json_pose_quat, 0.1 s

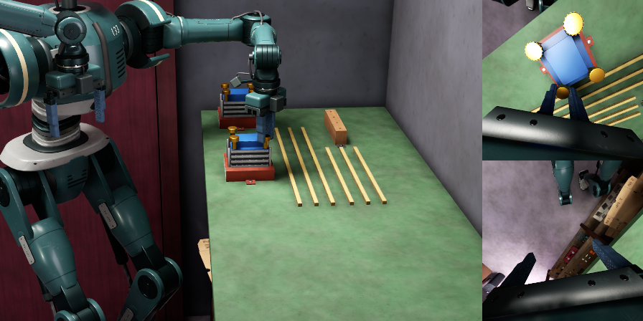R 292 -198 1052, 0 0 -100, 0 100 0, 110. L 418 287 913, 0 0 -100, -1 100 0, 23. Base. Camera 1562 -1133 1623, -60 70 -39, 76 65 0
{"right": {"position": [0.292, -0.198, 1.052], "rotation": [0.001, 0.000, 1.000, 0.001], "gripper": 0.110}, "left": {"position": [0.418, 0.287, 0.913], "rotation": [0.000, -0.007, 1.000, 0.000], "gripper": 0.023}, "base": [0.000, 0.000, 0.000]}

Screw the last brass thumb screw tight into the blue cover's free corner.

{"right": {"position": [0.291, -0.198, 1.052]}, "left": {"position": [0.418, 0.287, 0.914], "rotation": [-0.003, 0.218, 0.976, 0.003], "gripper": 0.011}}
